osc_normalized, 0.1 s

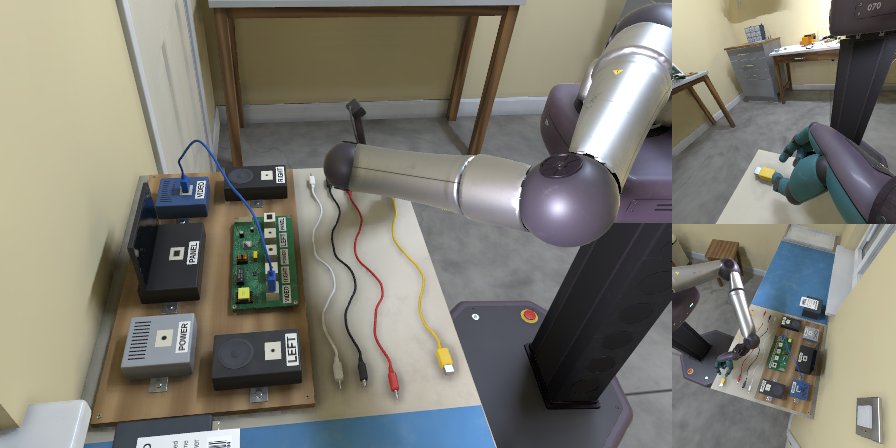R 391 -132 43, 8 -70 -71, -99 -11 0, 8, tips 15 30 123, 16 63 124, 6 43 73, -10 40 65, -21 39 59. Base. Camera 545 690 656, -5 -74 -68, -100 4 3

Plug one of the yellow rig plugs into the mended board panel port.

[0.006, -0.035, -0.036, 0.000, 0.000, 0.000, 0.75, -0.007, -0.044, 0.013, -0.005, 0.043, 0.013, 0.001, -0.001, 0.010, 0.000, 0.000, 0.009, -0.003, 0.000, 0.010, 0.000, 0.000, 0.000]
